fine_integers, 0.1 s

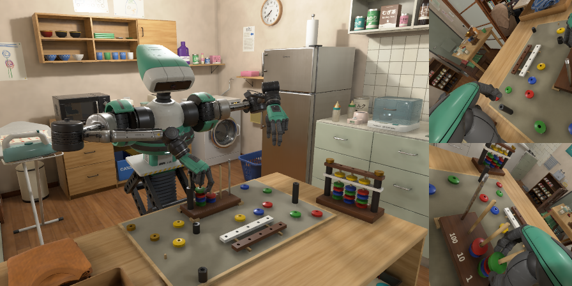R 436 -59 101, 0 1 -100, 84 55 0, 31, tips 15 22 124, 24 68 125, 7 70 125, -11 43 56, -22 42 51. L 476 267 240, 0 0 -100, -87 49 0, 96, tips 15 10 124, 24 -100 125, 6 -103 125, -10 -40 67, -21 -39 59. Base. Camera 1298 -607 557, -78 56 -27, 59 81 -2
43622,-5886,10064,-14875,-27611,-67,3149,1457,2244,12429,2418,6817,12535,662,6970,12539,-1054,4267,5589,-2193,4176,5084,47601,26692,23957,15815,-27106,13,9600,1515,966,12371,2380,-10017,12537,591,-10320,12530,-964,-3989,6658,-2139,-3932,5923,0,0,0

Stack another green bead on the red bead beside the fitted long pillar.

43631,-5878,10036,-14872,-27606,-59,3290,1453,2142,12428,2412,6970,12537,661,7123,12541,-1076,4293,5558,-2115,4094,5139,49314,26655,22682,15820,-27108,20,7576,1514,-263,12419,2382,-8769,12570,592,-9102,12530,-969,-3992,6654,-2121,-3941,5919,5,1,0
